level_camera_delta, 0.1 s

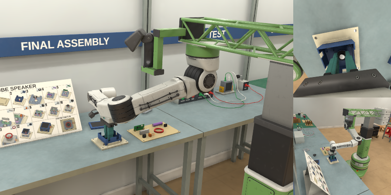R -177 702 1461, 0 100 0, -56 0 83, 23. Base. Camera 732, 1 31 95, 100 -3 0

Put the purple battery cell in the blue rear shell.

R500485500500500500507 B500500500
